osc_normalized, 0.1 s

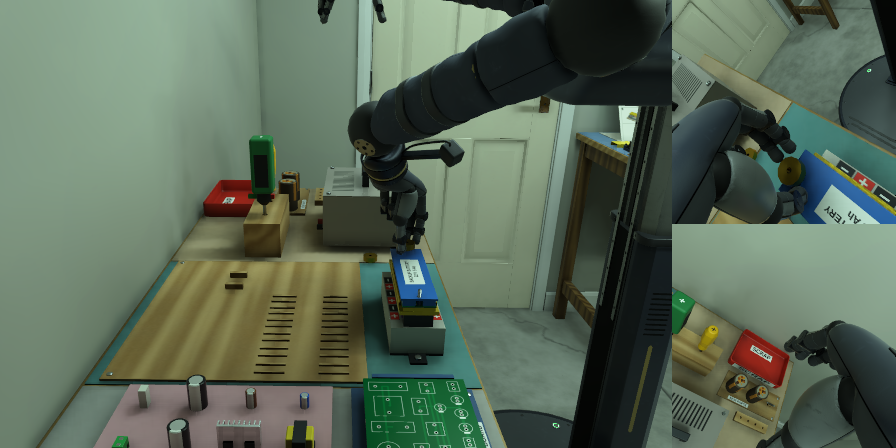R 485 -155 437, 0 0 -100, 100 0 0, 96, tips 15 -12 123, 21 106 124, 4 106 125, -13 107 122, -28 104 102. L 380 215 100, 0 1 -100, 40 92 0, 32, tips 15 -24 124, 23 -71 125, 6 -70 126, -10 -41 65, -22 -39 58. Base. Camera 443 1026 430, 6 -93 -35, -100 -6 1

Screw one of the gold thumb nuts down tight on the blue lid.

[0.000, 0.000, 0.000, 0.000, 0.000, 0.000, -1.00, 0.000, 0.000, 0.000, 0.000, 0.000, 0.000, 0.000, 0.000, 0.000, 0.000, 0.000, 0.000, 0.000, 0.000, 0.000, 0.001, -0.002, 0.000, -0.006, 0.005, 0.251, 0.34, 0.000, 0.000, 0.000, 0.000, 0.000, 0.000, 0.000, 0.000, 0.000, 0.000, 0.000, 0.000, 0.005, 0.001, 0.007, 0.000, 0.000, 0.000]
